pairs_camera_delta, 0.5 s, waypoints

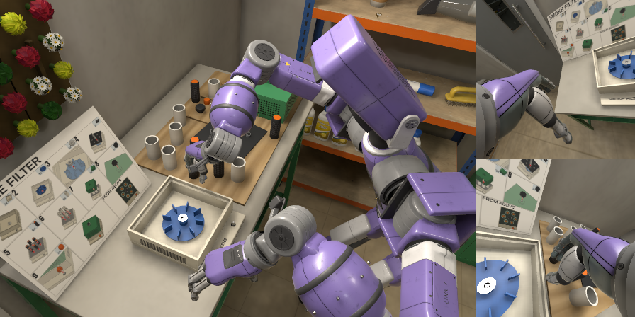R -119 43 1014, -7 68 73, -56 -63 54, 36, tips 15 21 125, 24 72 126, 6 72 126, -10 40 65. L -27 247 707, -4 69 72, 99 -6 10, 96, tips 15 12 123, 21 -106 124, 4 -106 125, -13 -107 122. Base. Camera 882, 4 -70 -72

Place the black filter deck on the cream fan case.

R: position x=+63 y=-151 z=+103 rotation rx=+2.5 ry=-21.0 rz=-22.1 grip=-1 thumb thumb_x=+1 thumb_y=+1 thumb_z=-1 index index_x=+0 index_y=+0 index_z=+0 middle middle_x=+1 middle_y=+0 middle_z=+0 ring ring_x=+0 ring_y=+0 ring_z=+0 | L: position x=+0 y=+0 z=+0 rotation rx=-0.1 ry=-0.1 rz=+0.0 | base forward=+0 left=+0 turn_left=+0.0
